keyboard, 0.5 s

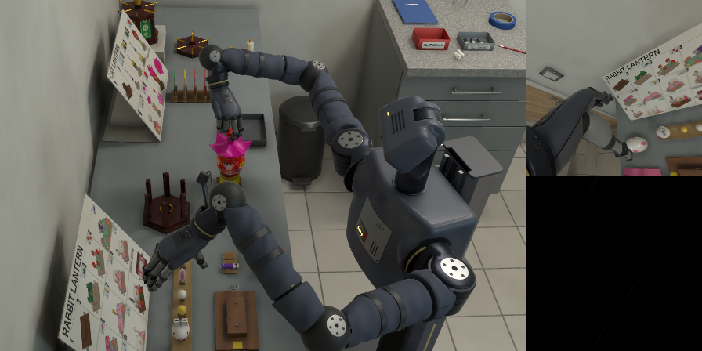R -25 1200 1478, -1 100 -1, 47 -1 -88, 29, tips 15 25 124, 24 69 125, 6 69 125, -10 40 66, -21 39 60. L -121 1087 866, 0 100 0, 94 0 35, 96, tips 15 12 123, 21 -106 124, 4 -106 125, -13 -107 122, -28 -104 102. Base. Camera 1429, 4 68 73, 100 -6 0

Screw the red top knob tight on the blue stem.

R> q9 x1
